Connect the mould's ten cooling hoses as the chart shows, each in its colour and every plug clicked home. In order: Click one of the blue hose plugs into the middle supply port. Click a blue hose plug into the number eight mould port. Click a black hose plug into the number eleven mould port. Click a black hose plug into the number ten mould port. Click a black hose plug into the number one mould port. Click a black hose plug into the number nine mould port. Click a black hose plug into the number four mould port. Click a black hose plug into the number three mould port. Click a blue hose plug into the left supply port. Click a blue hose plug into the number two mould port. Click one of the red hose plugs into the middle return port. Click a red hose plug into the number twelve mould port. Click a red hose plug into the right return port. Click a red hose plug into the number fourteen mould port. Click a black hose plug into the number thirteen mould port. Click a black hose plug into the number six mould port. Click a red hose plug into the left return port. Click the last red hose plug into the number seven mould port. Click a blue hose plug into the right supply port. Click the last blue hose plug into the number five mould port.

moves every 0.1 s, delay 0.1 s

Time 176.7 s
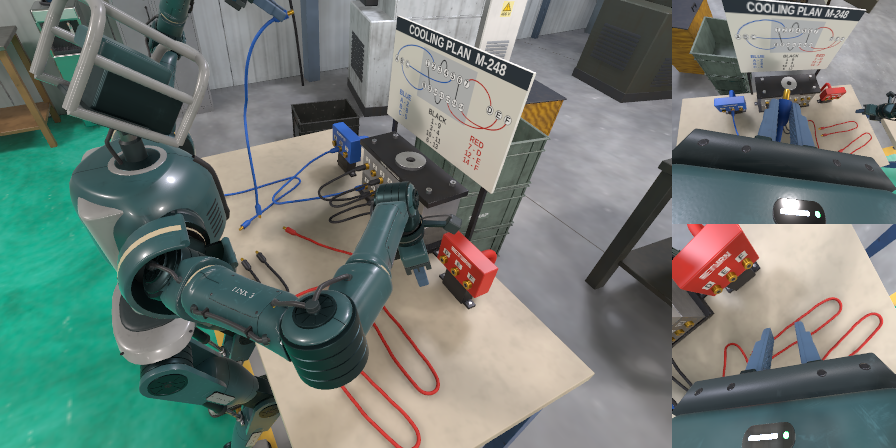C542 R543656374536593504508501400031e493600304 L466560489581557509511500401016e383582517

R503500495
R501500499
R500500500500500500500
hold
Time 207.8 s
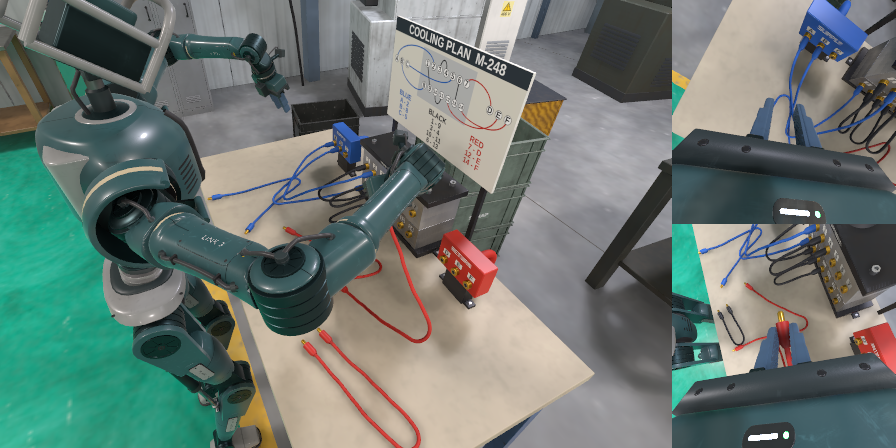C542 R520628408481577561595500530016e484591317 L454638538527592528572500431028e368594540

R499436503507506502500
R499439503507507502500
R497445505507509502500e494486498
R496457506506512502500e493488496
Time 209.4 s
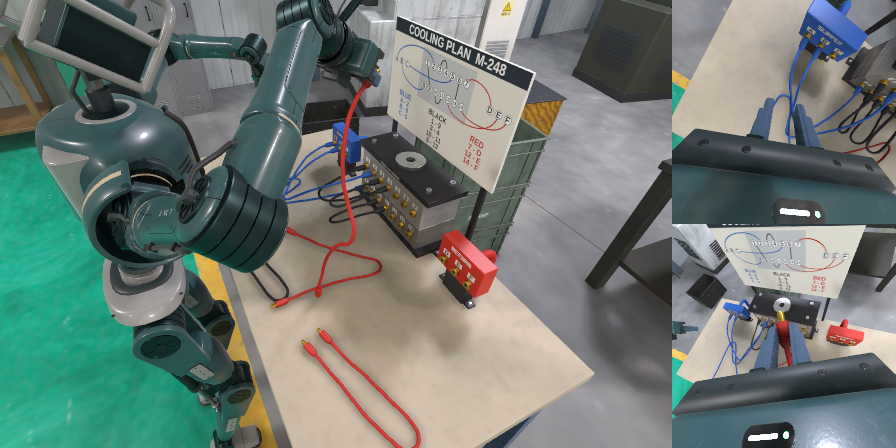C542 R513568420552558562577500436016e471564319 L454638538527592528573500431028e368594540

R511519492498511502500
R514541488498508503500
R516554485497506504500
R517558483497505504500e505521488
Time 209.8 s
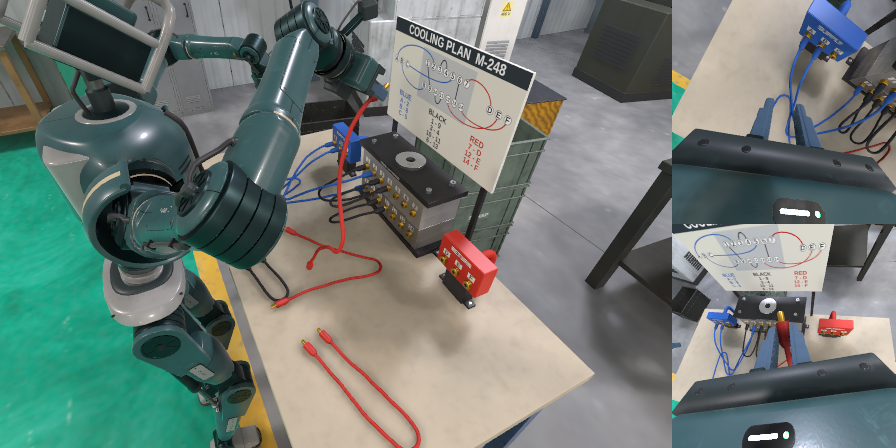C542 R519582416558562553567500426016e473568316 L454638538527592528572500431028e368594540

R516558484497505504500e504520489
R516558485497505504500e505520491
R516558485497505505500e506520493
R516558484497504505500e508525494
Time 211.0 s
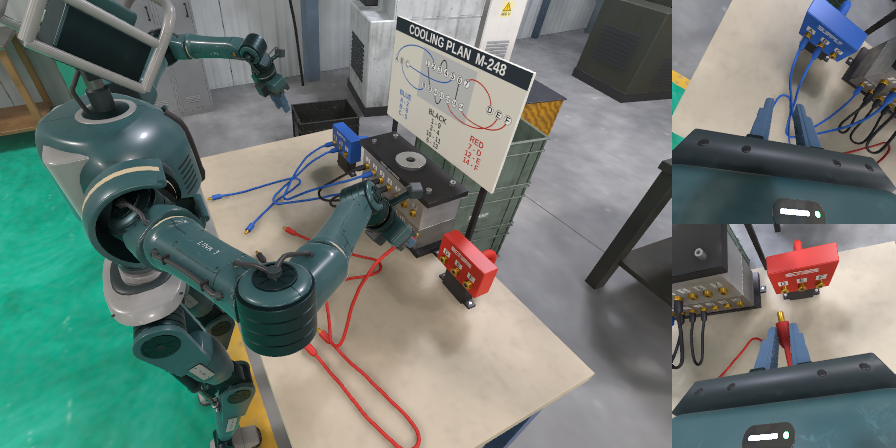C542 R538654397554577533551501414016e481593312 L454638538527592528572500431028e368594540

R516554487497504503500
R517548490497504503500
R519537496498503503500 L500501500
R521526502499502502500
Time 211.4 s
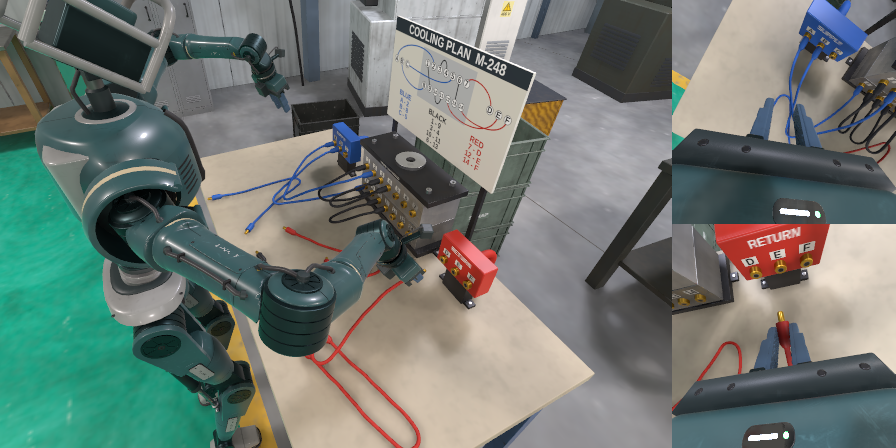C542 R547678392552581526545499411016e486602318 L454638538527592528573500431028e368594540

R523516508
R524510511
R522506512e511499522
R519505510
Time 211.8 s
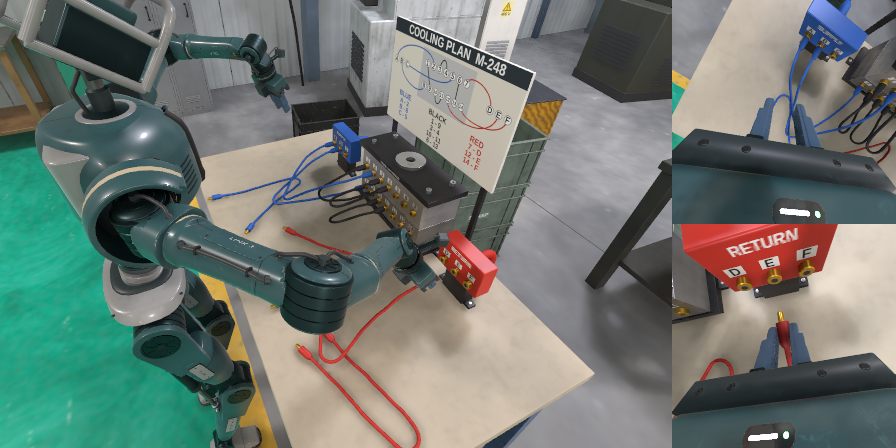C542 R556683395551582525544500410016e491604325 L454638538527592528572500431028e368594540

R514503507
R508502505
R504501502
hold
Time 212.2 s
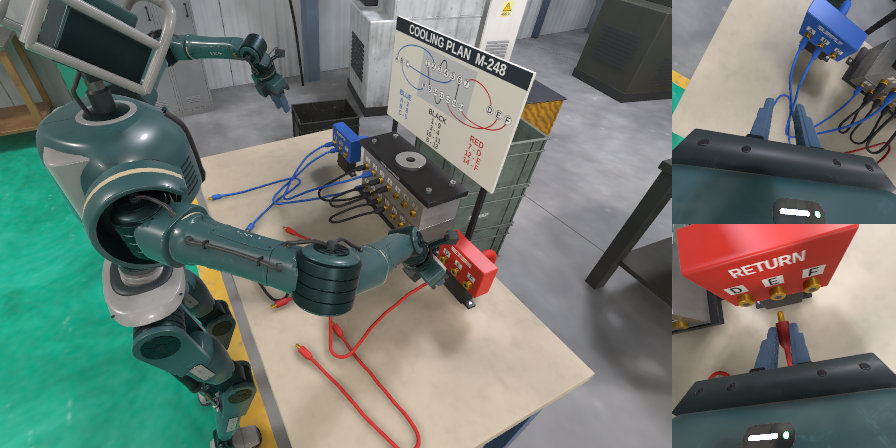C542 R561685398552582525544499410016e494604331 L454638538527592528572500431028e368594540

hold
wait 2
R502499501
R505499502
R507499504
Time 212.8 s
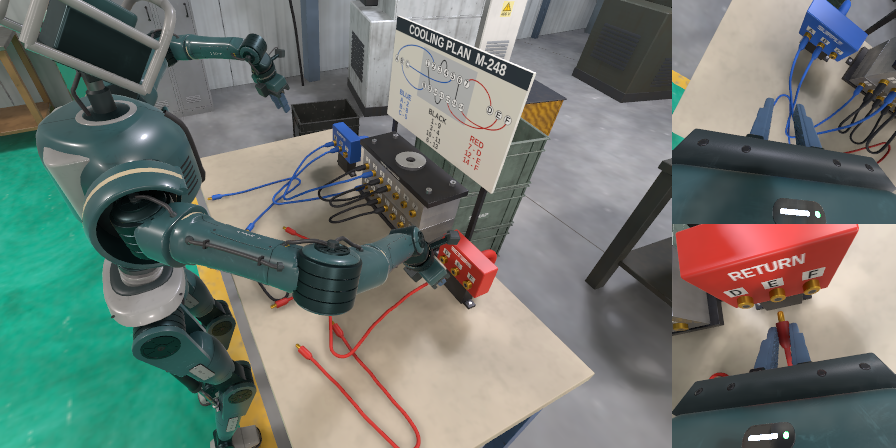C542 R562685398552582525544499410016e494604332 L454638538527592528572500431028e368594540

R508500504
R509500504
R509500504
R508499504
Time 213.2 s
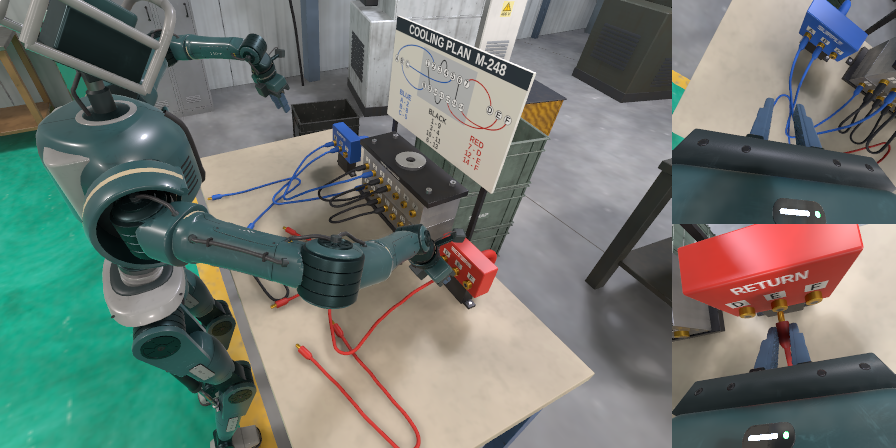C542 R565685400552582525545500410016e495605334 L454638538527592528572500431028e368594540

R507500504
R509500505
R509500506
R508500505
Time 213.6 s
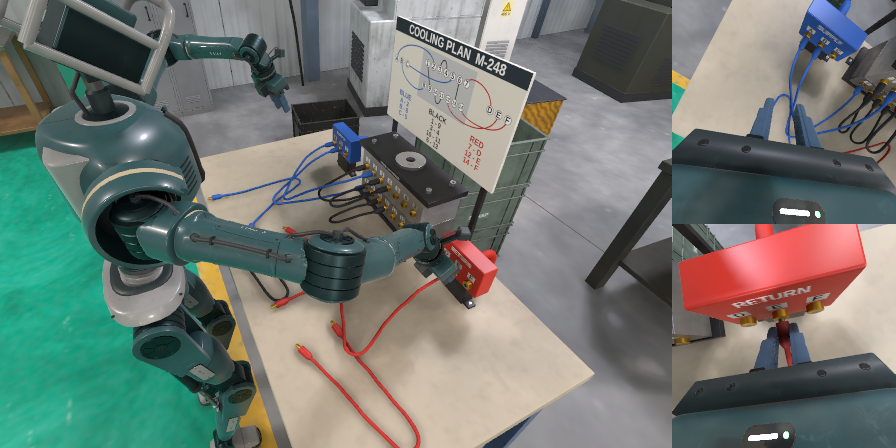C542 R568685401551582524544499410016e496605338 L454638537527592528572500431028e368594540

R509500505501500499500
hold
hold
hold
R502500502
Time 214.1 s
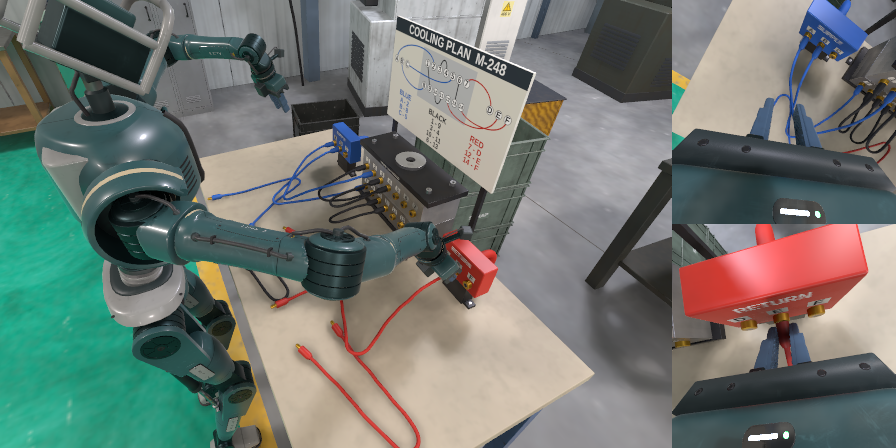C542 R569685401551582525544499410016e496606339 L454638537527592528572500431028e368594540

R499500501
R499500500
hold
R499499501
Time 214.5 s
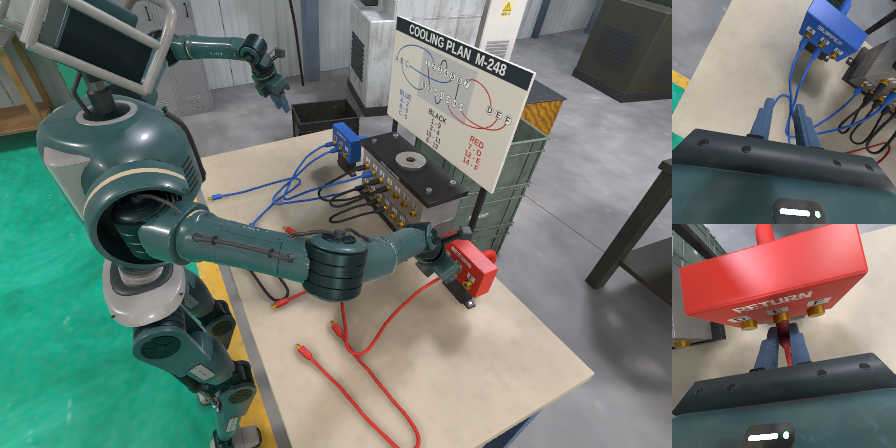C542 R569685401552582525544499410016e496606338 L454638538527592528573500431028e368594540

hold
hold
R498499500
R497499499
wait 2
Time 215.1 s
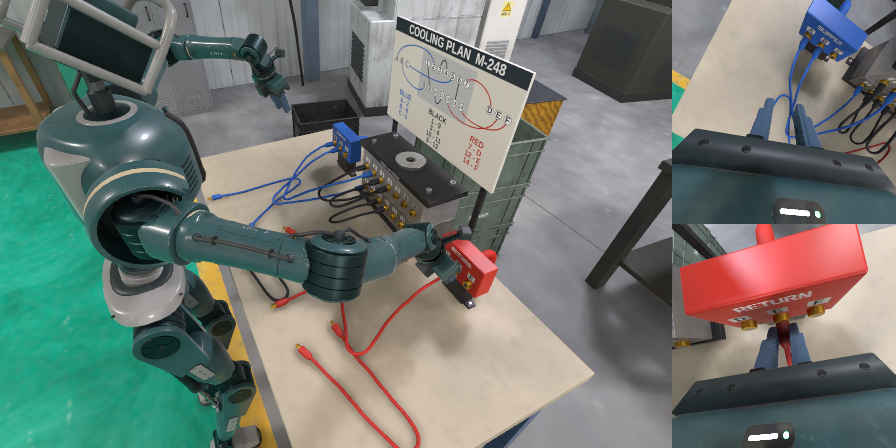C542 R569685401552582525544499410016e496606338 L454638538527592528572500431028e368594540

R499499500500500500500
hold
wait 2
R500500500
hold
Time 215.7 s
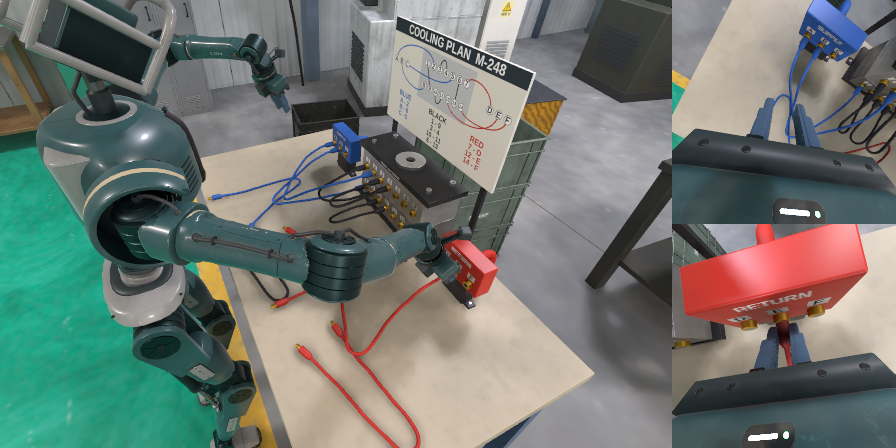C542 R569685401552582525544499410016e496606338 L454638538527592528572500431028e368594540

hold
hold
R500500500500500500515
R500500500500500500512
hold
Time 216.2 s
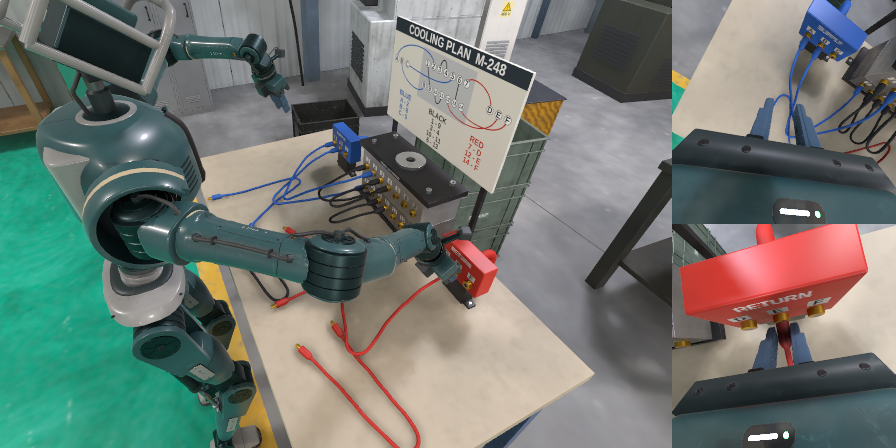C542 R569685401552582525544499410028e496606338 L454638538527592528572500431028e368594540

hold
hold
R498498499
R495495497
R490489495
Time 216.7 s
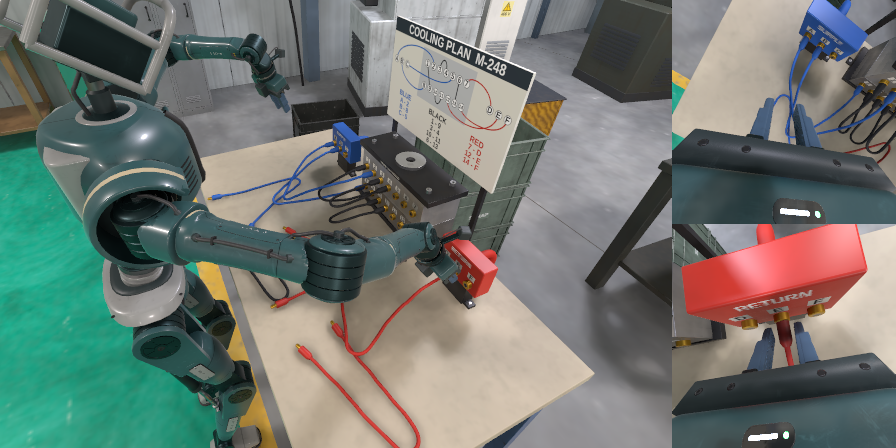C542 R568684401552582525544499410028e496605337 L454638538527592528572500431028e368594540

R486483493
R480478492500498500500
R474476491500495501503
R469476495500490501500
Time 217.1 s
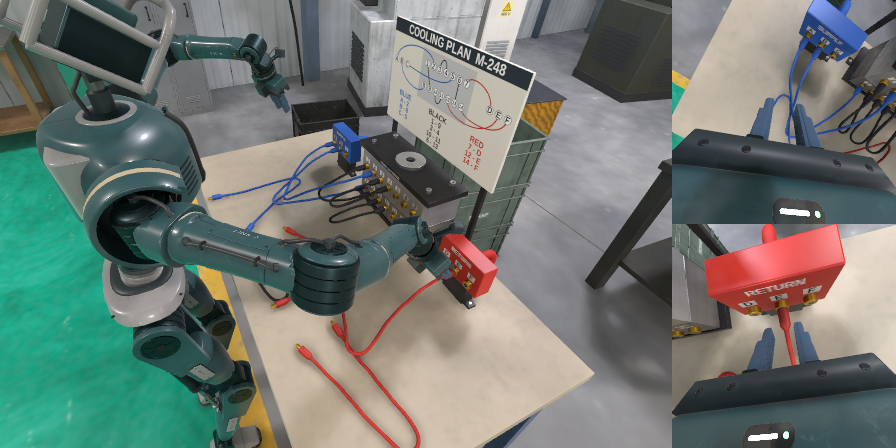C542 R561676398552581526546499411029e493602330 L454638538527592528572500431028e368594540

R464479502499483502500
R458483510499476502500e487491480
R453488518499471502500
R449492523499469502500
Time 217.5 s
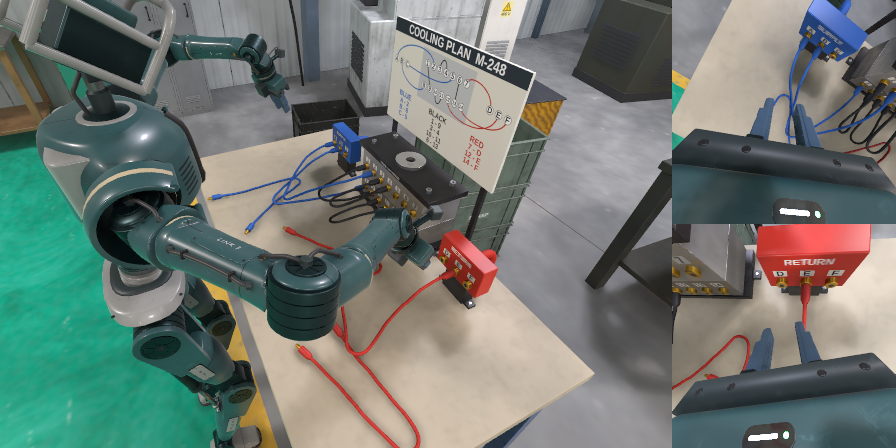C542 R545668400542583538568500427031e487598319 L454638538527592528572500431028e368594540

R446496526498468502500
R445500526498469501500
R444502527499470501500
R447507526499471502500e508498513
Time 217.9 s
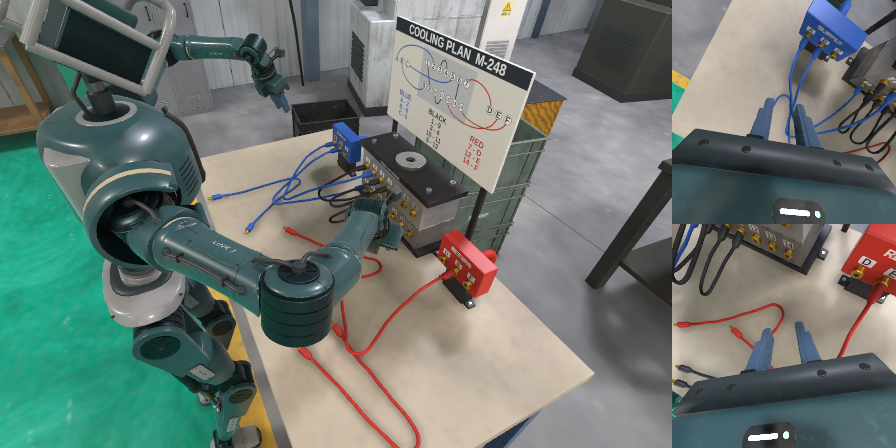C542 R519666413517584551595499469031e486598318 L454638538527592528572500431028e368594540

R452515524498472502500
R460527520499474501500
R465539517499476500500
R474544513499481500500
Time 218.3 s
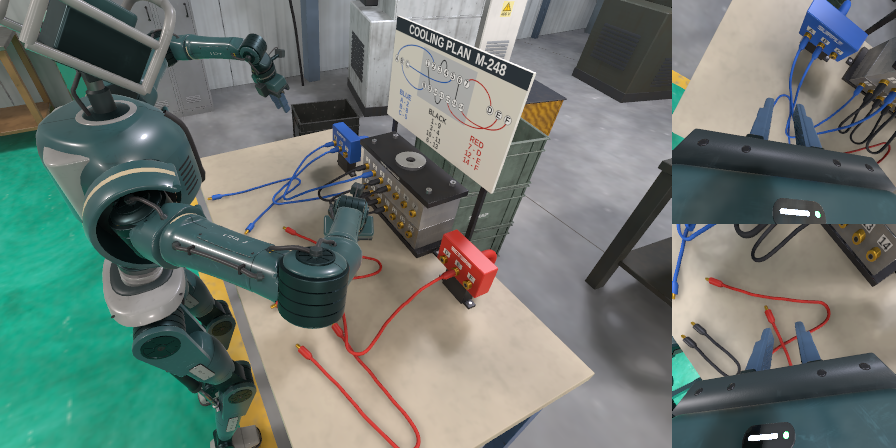C542 R503675421498585552600500504031e490599324 L454638538527592528572500431028e368594540

R482543509499485500500
R487535506500489501500e508515518
R492523504500493500500
R497513502500496500500
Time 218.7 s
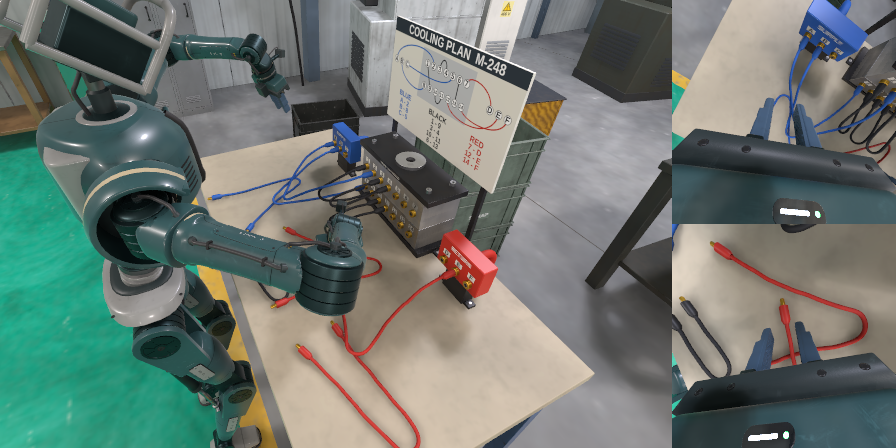C542 R495692425487586549597500525031e495607334 L454638538527592528572500431028e368594540

R499505500
hold
hold
R500500500
hold
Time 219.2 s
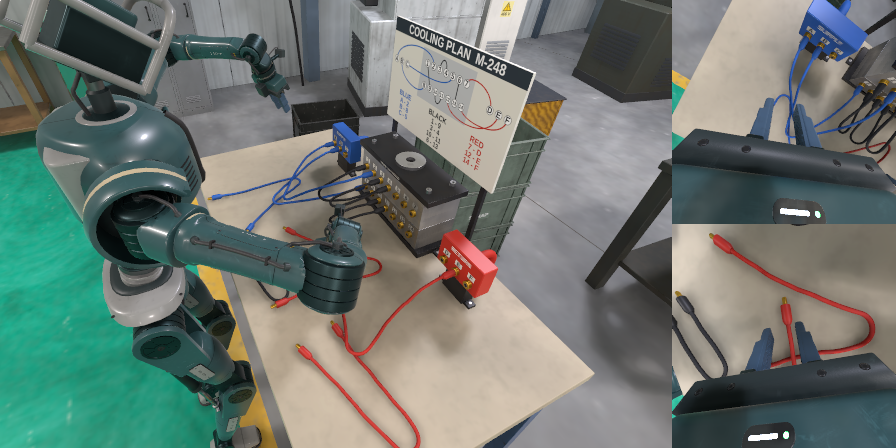C542 R495694425486586549596500527031e495608335 L454638538527592528572500431028e368594540

hold
R500504503500501500500
R499508507
R499514511499502499500
R498519515499503499500
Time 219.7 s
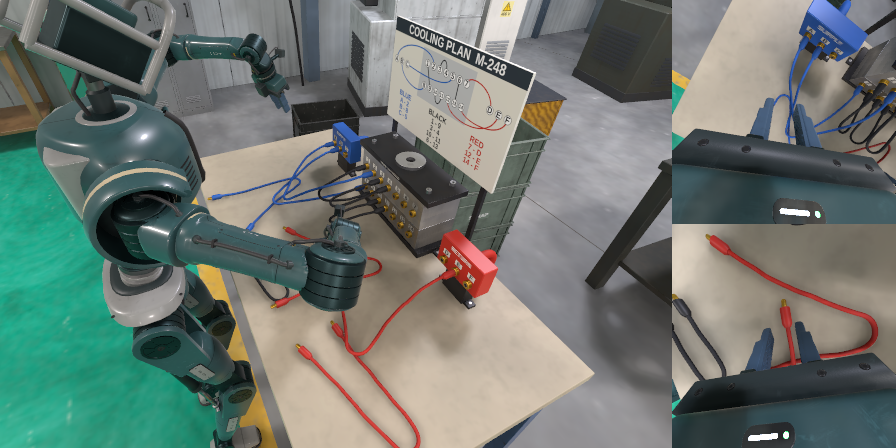C542 R495697428487586549597500525031e496610338 L454638538527592528572500431028e368594540

R498521514
R498519512500501500500
R498514508
R499509506
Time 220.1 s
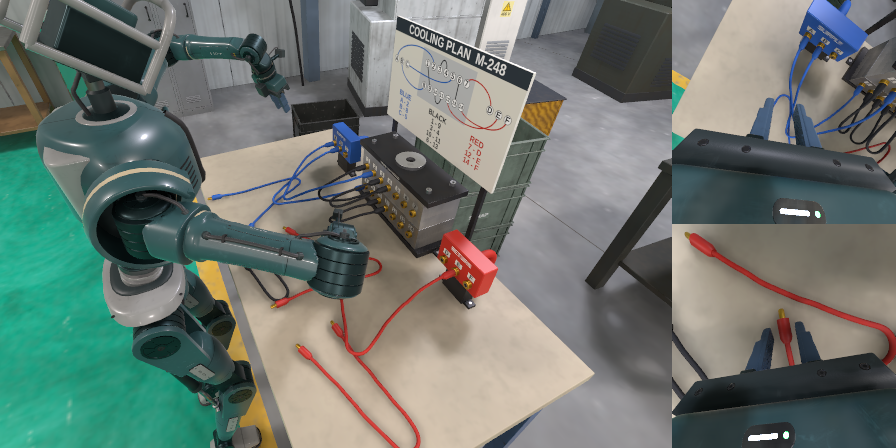C542 R494705433488587549597500523031e498614346 L454638538527592528572500431028e368594540

hold
hold
hold
R500500500500501500469
hold
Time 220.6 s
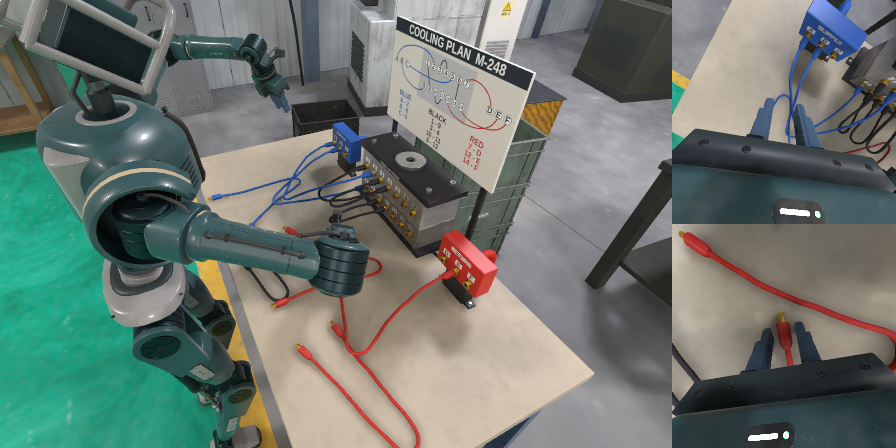C542 R494706434489587549597500523031e498615347 L454638538527592528572500431028e368594540

hold
hold
hold
hold
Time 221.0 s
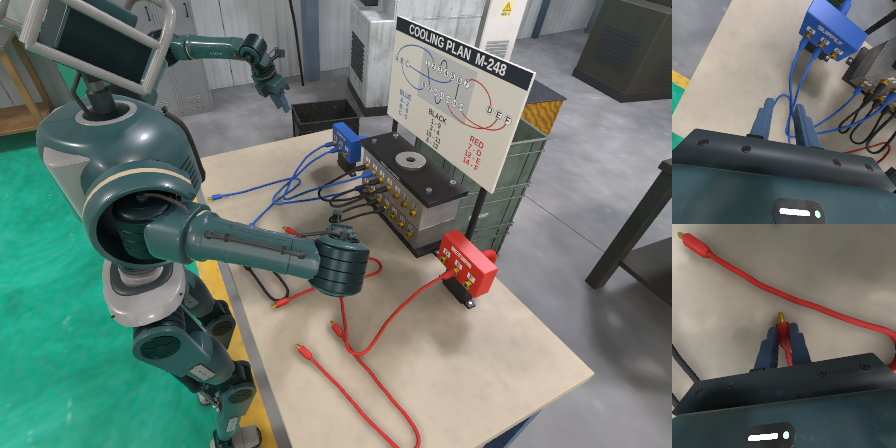C542 R494706434489587549598500522016e498615347 L454638538527592528572500431028e368594540

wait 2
R500496497
R501491494
R503483490
R504475486
R504469483e495480476
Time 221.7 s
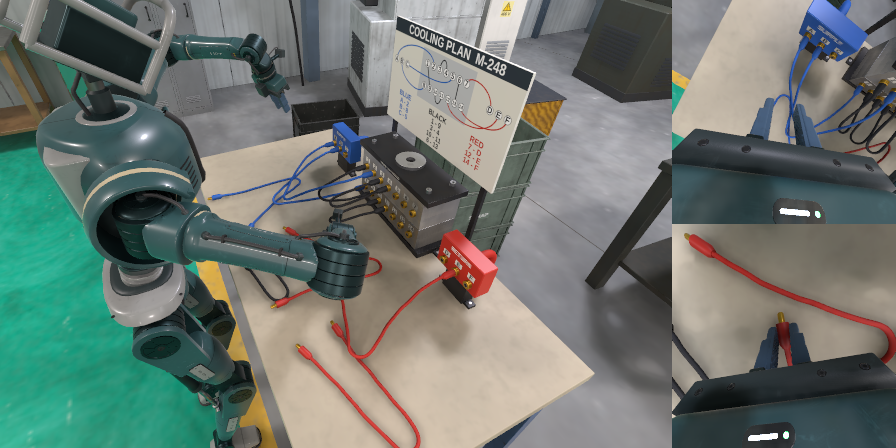C542 R494702431489587549598500522016e497612343 L454638538527592528572500431028e368594540

R504466481
R505465480
R505465480
R505465482
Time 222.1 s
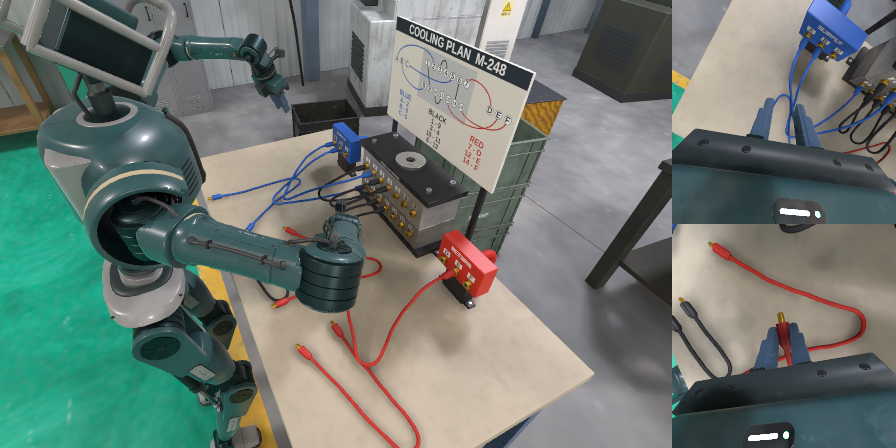C542 R496686422489586549598500522016e492603328 L454638538527592528572500431028e368595540

R505465485500503500500
R505467492500508500500
R506469500500513500500
R507474510501518500500e499484501
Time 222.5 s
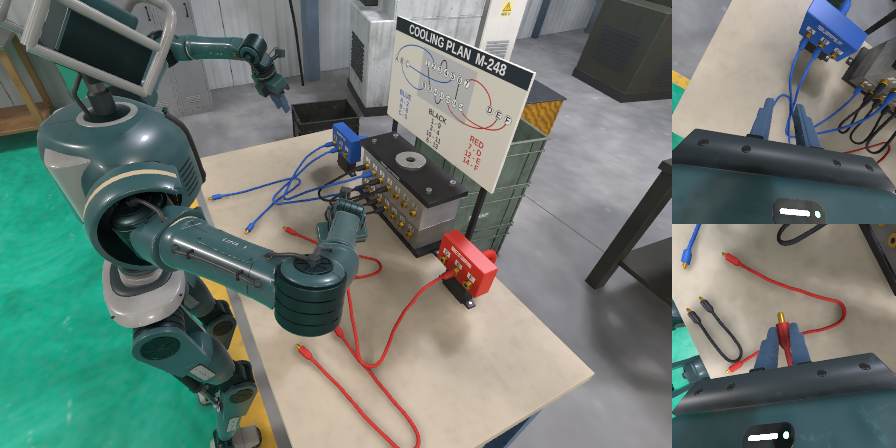C542 R498671417493586550599500514016e488599321 L454638538527592528572500431028e368595540

R508479518501522500500
R509486524501524500500
R509492526502525499500
R508496527502526499500
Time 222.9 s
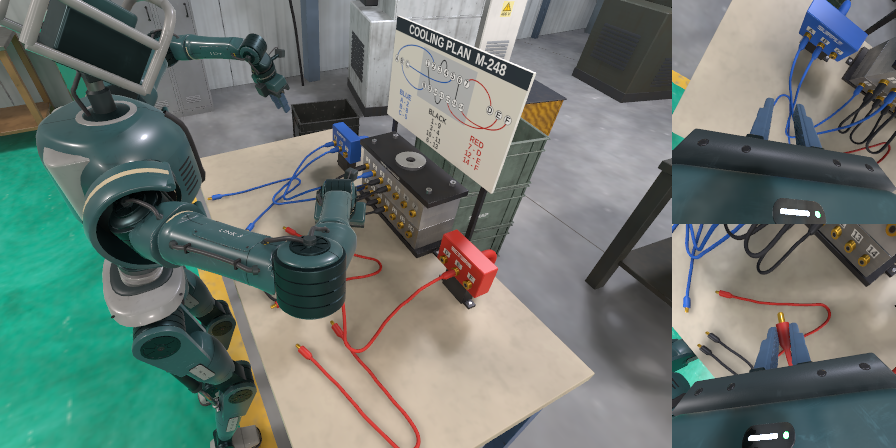C542 R502663425509585551598500482016e491593328 L454638538527592528572500431028e368594540

R505498527501526499500
R502500526501526499500
R499501524502526499500
R500503524503526499500
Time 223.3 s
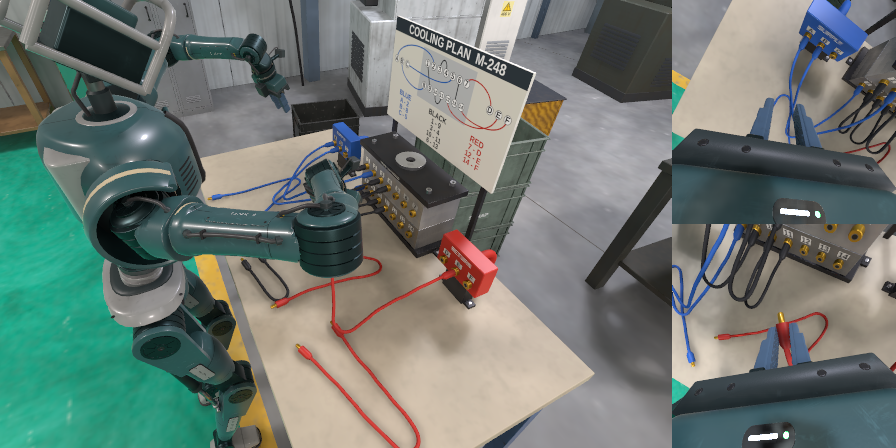C542 R504663437529584545585499447017e496592344 L454638538527592528573500431028e368594540

R504506524502525499500e508505544
R511512526501525499500e505506550
R518517527501523498500
R521522525501519499500
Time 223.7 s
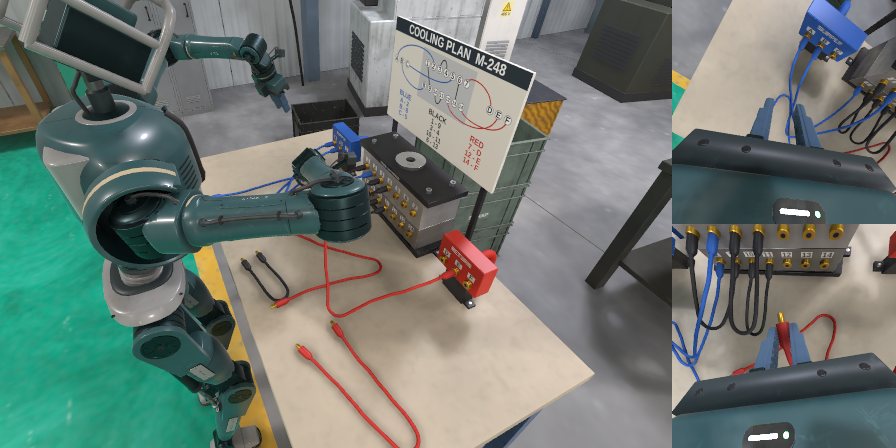C542 R507667447545583534560499420017e499596364 L454638538527592528573500431028e368595540

R522523521501514499500
R521524515501509499500
R519524511
R517524508
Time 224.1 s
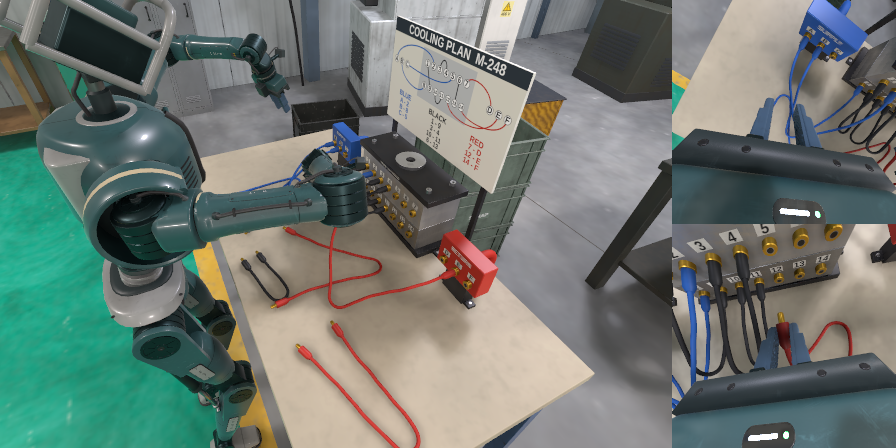C542 R516675455552582526545499411017e499602373 L454638538527592528572500431028e368594540

R516525507e498513510
R515524508
R515523508
R514522507
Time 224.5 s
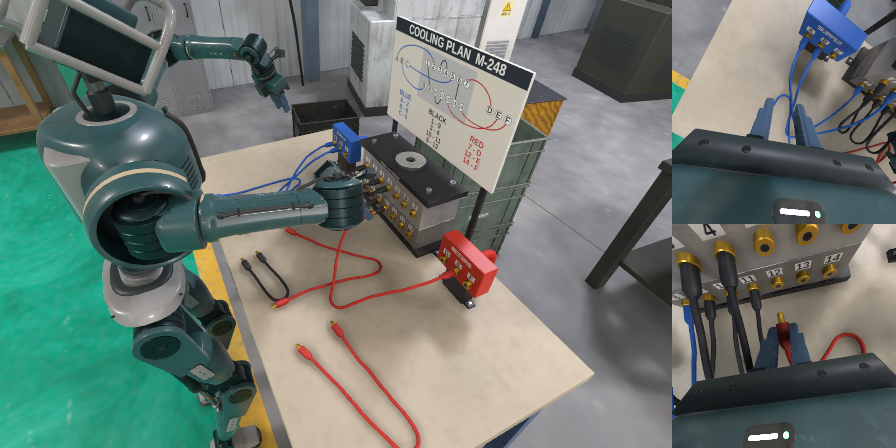C542 R523687459552582526545499411017e498610379 L454638538527592528572500431028e368594540

R513518506
R508513504
R505508502
R503504501
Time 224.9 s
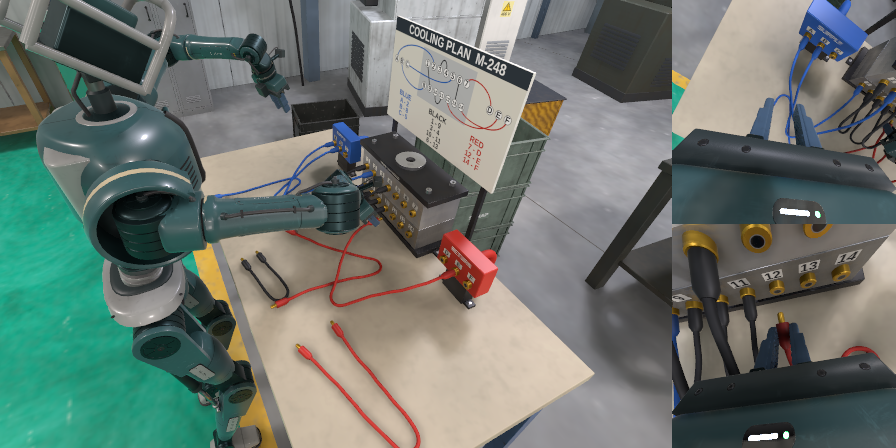C542 R528694461552582526545499411017e497615381 L454638538527592528572500431028e368594540

hold
hold
hold
R500500500500501500500
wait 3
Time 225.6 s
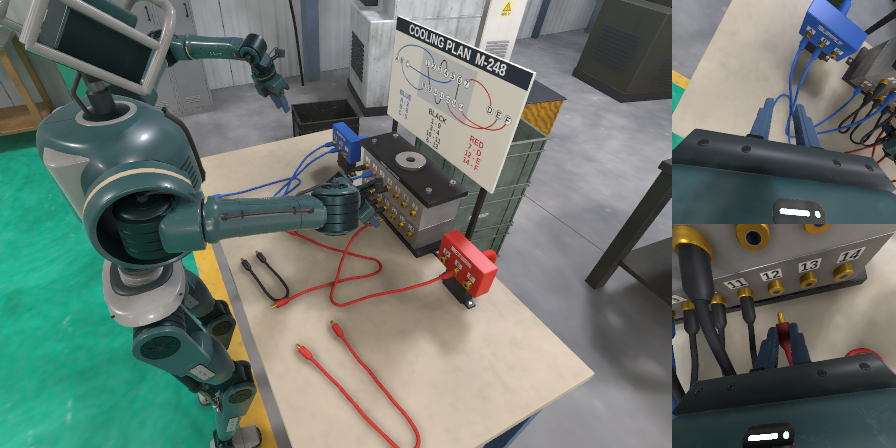C542 R529695461552582525545499411017e497615381 L454638538527592528572500431028e368594540

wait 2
R504500502
R507499504
R510500505
R512500506
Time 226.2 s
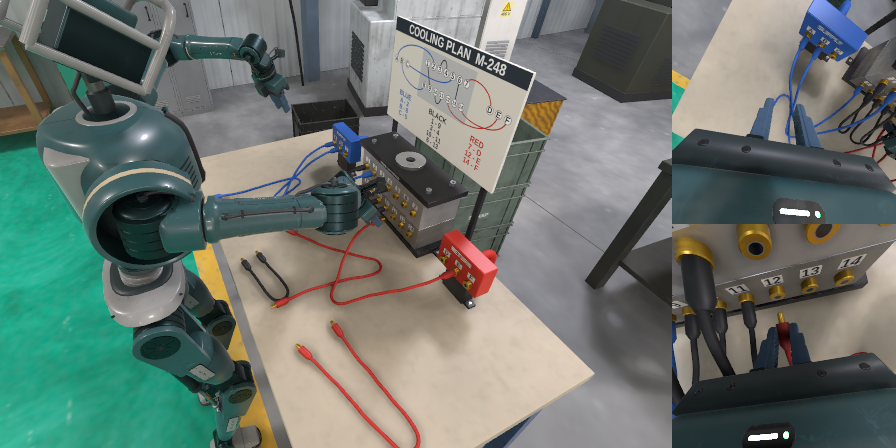C542 R530695462552582525545499411017e496616382 L454638538527592528572500431028e368594540

R512500506
R511500505
R510500505
R510500505
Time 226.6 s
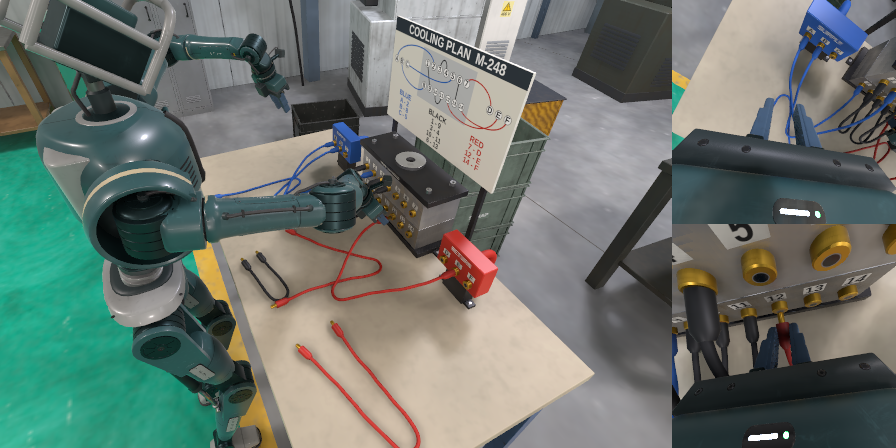C542 R536695465552582525545499411017e495617385 L454638538527592528572500431028e368594540

R510500505
R510500506
R510500506
R510500506e497498507
